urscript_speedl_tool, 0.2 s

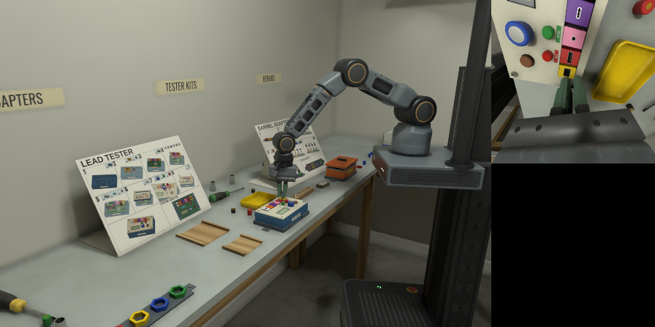R 133 475 1259, -1 100 -4, -98 0 22, 7. Base. Camera 540, 0 28 96, 100 1 0

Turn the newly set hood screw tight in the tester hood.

speedl(in_tool([0.001, 0.000, 0.002, -0.01, 0.00, 2.22]), a=5)
rq_move(194)
set_base([0.000, 0.000, 0.00])
